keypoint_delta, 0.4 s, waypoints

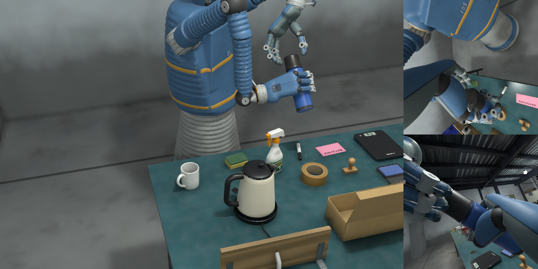R 469 955 1846, 79 30 53, 58 -64 -51, 3, tips 27 59 195, 37 98 197, 8 79 194, -21 89 192. L 395 845 1900, 21 71 -67, 82 -50 -27, 95, tips 27 -15 198, 37 -136 200, 7 -136 200, -22 -138 194. Camera 1288, -1 56 83, 100 2 0

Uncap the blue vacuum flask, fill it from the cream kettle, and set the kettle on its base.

R499499501504497498498503502t502520493i500492498m500500500r500497499 L505520482505497500498502501t500503500i500499500m500498500r500500500
